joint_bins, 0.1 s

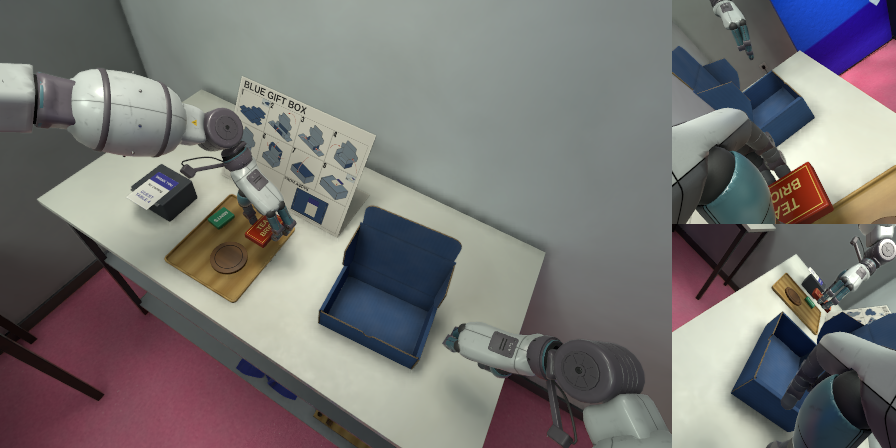R joints 58 58 -57 103 94 -59 -64, 635 -228 149, 25 2 -97, -3 100 1, 23, tips 21 28 153, 23 89 154, 8 54 93. L joints 107 53 -125 86 -39 49 93, 661 301 127, 1 -1 -100, -1 100 -1, 52, tips 22 -21 153, 30 -93 155, 6 -94 154. Torso joints 554. Camera 264 -98 883, 53 28 -80, 54 -84 7

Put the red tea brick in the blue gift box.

128 128 128 128 128 128 128 50 128 128 128 128 128 128 128 128 128 128 129 129 140 119 118 144 81 128 128 128 128 128 128 128 128 128 128
